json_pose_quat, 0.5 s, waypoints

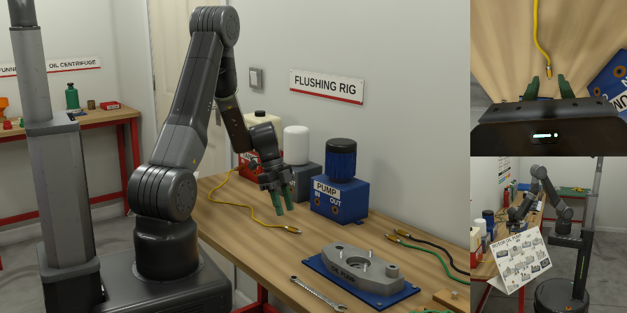R 467 163 67, 13 -31 -94, 92 39 -1, 38. Base. Camera -200 -978 651, 39 87 -30, 91 -42 -3
{"arm": {"position": [0.467, 0.163, 0.067], "rotation": [0.142, 0.543, 0.822, -0.098], "gripper": 0.038}, "base": [0.000, 0.000, 0.000]}

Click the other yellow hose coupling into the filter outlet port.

{"arm": {"position": [0.476, 0.147, 0.016], "rotation": [0.143, 0.540, 0.824, -0.098]}}
